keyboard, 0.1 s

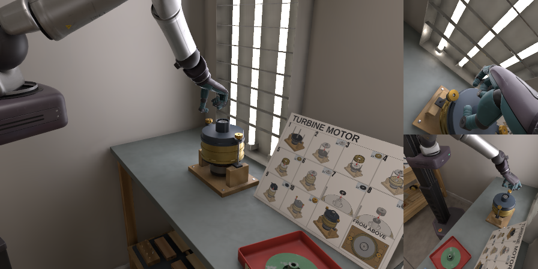R 37 337 1079, 0 100 -1, 81 1 58, 27, tips 16 18 107, 16 76 108, 6 44 74, -10 40 66, -21 39 59. Base. Camera 572, 0 37 93, 100 1 0

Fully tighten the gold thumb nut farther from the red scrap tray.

> a3 f9 w4 q3 x1
